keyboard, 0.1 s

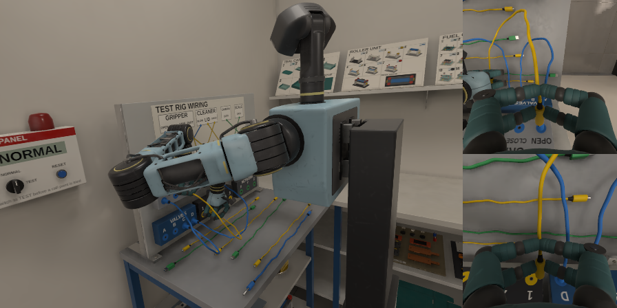R -101 510 976, -9 99 8, -58 1 -82, 0, tips 19 -5 106, 19 5 106, -19 12 107, -19 -11 106. L -176 334 813, 0 100 0, -61 0 -80, 0, tips 19 5 106, 19 -5 106, -19 -11 107, -19 11 107. Base. Camera 602, -2 23 97, 100 8 0

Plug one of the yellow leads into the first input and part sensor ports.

R> a4 f4 w8
